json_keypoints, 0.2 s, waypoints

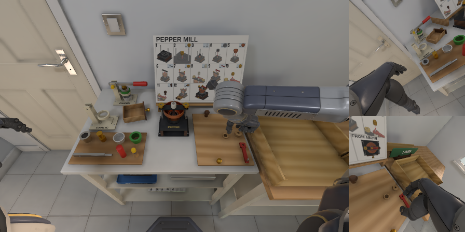R 435 -225 135, 2 1 -100, 39 -92 0, 30, tips 15 24 124, 24 70 126, 7 69 125, -10 40 66, -21 39 60. L 328 479 197, 0 0 -100, -100 0 0, 96, tips 15 12 123, 21 -106 124, 4 -106 125, -13 -107 122, -28 -104 102. Base. Head 0 49. Camera 111 1 579, 66 0 -75, 0 -100 0
{"right": {"points": [432.9, -226.2, 255.3, 425.5, -202.0, 135.4, 445.3, -248.4, 135.4], "thumb": [14.8, 24.1, 124.3], "index": [23.8, 69.5, 125.7], "middle": [6.6, 69.5, 125.3], "ring": [-10.2, 40.4, 65.7], "little": [-21.2, 38.9, 59.7]}, "left": {"points": [328.1, 479.1, 316.9, 269.8, 478.7, 197.1, 385.8, 478.8, 196.8], "thumb": [15.0, 12.1, 123.1], "index": [21.1, -105.7, 124.2], "middle": [4.0, -106.2, 125.3], "ring": [-12.5, -106.9, 121.5], "little": [-28.1, -104.4, 102.2]}, "base": [0.0, 0.0, 0.000], "head": [0.002, 0.850]}

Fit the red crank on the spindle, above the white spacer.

{"right": {"points": [420.5, -253.3, 242.7, 415.9, -228.2, 122.7, 427.9, -277.4, 122.6], "thumb": [15.0, 23.6, 124.3], "index": [23.8, 69.6, 125.7], "middle": [6.6, 69.6, 125.3], "ring": [-10.4, 40.6, 65.8], "little": [-20.7, 38.9, 59.9]}, "left": {"points": [328.2, 478.6, 317.0, 270.0, 478.4, 197.1, 386.0, 478.5, 196.9]}, "base": [0.2, 0.6, 0.000], "head": [0.005, 0.849]}
